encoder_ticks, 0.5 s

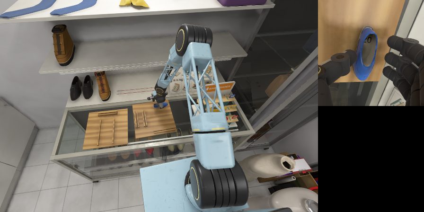R joints 8 63 13 99 -63 9 51, 776 36 964, 24 4 -97, 96 13 25, 47, tips 0 -36 176, 30 35 178, 0 34 178, -30 34 178. Torso joints 817. Base. Head -12 53. Camera 12 189 1960, 59 -12 -80, -20 -98 0
2136,2762,2194,3179,1330,2156,2624,47,0,-36,176,30,35,178,0,34,178,-30,34,178,817,0,0,2048,1914,2654

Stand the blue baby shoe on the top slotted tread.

2112,2784,2163,3166,1329,2129,2639,48,0,-37,176,30,35,178,0,35,178,-30,34,178,817,0,0,2048,1914,2654
